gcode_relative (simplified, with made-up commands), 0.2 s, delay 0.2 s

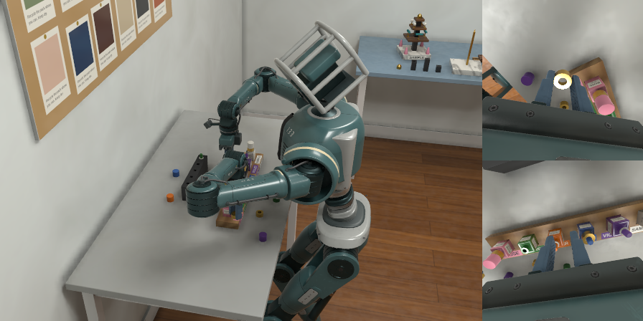R 367 -134 138, 0 0 -100, 0 -100 0, 26. L 285 118 95, 0 0 -100, 76 -65 -1, 27. Base. Camera -51 1496 1208, 19 -82 -54, -98 -22 0

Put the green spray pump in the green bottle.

T1 G91 G1 X40.2 Y-28.3 Z-1.5
T2 G91 G1 X8.0 Y-40.8 Z11.0 A0.2 B0.0 C21.8 S0.0
